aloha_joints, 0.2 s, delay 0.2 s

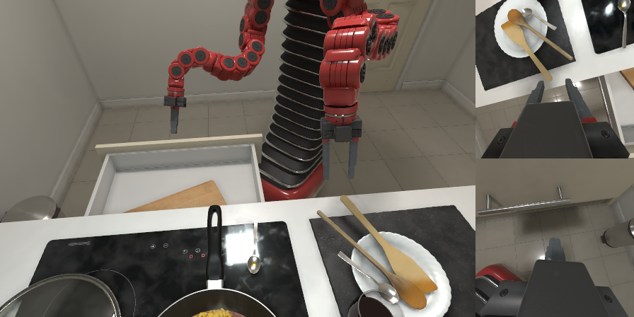R joints 35 6 -28 27 -26 -35 -68, 637 -204 39, 50 29 -82, 50 -86 0, 0. L joints 77 33 -35 7 -9 -36 23, 645 468 261, 17 30 -94, 55 -82 -16, 44. Torso joints 643. Camera 1129 573 756, -53 -47 -71, -65 76 -2
[1.342, 0.570, -0.616, 0.115, -0.158, -0.621, 0.402, 0.55, 0.618, 0.096, -0.497, 0.469, -0.457, -0.618, -1.191, 0.00, 0.643]

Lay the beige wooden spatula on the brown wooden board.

[1.255, 0.452, -0.650, 0.168, -0.764, -0.615, 0.534, 0.55, 0.618, 0.097, -0.496, 0.469, -0.457, -0.619, -1.190, 0.00, 0.643]
